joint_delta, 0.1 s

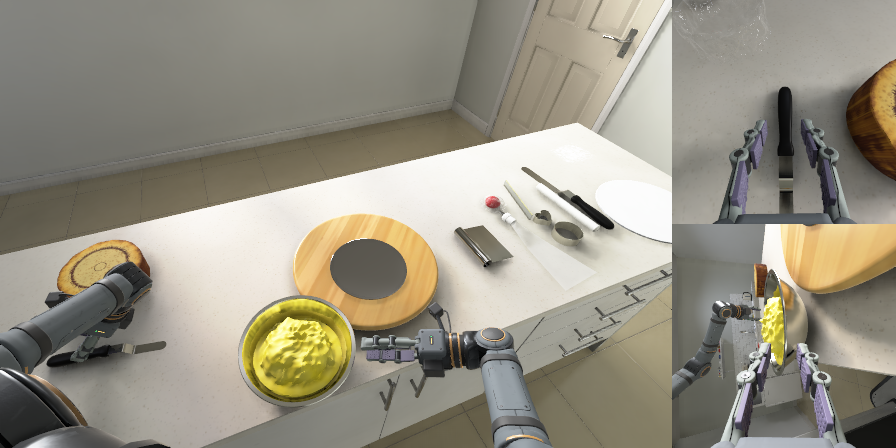R joints 30 -11 34 62 -88 -27, 458 102 989, -26 92 -30, 9 -28 -96, 35. L joints -19 56 77 22 -86 -56, 229 672 969, -39 55 -74, 81 58 0, 46. Torso joints 939. Camera 128 37 1676, 65 29 -70, 41 -91 0

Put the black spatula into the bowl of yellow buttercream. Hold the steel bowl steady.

R516488455497524481500 L527464446463534474500
